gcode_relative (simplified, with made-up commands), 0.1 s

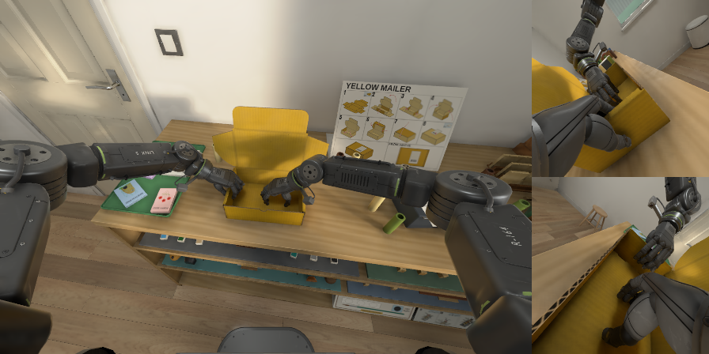R 510 -35 14, 0 1 -100, 19 98 1, 50, tips 13 8 104, 17 69 105, 4 72 104, -10 74 102, -23 75 91. L 526 116 38, -1 -16 -99, 6 99 -16, 4, tips 11 -29 106, 19 -46 104, 4 -47 104, -11 -63 102, -23 -79 90. Base. Head 0 49. Camera 130 2 582, 66 0 -75, 0 -100 0

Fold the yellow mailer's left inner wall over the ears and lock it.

T1 G91 G1 X0.0 Y0.0 Z0.0 A0.0 B0.0 C0.0 S53.4
T2 G91 G1 X-0.2 Y-0.2 Z-2.4 A0.0 B0.0 C0.0 S0.5
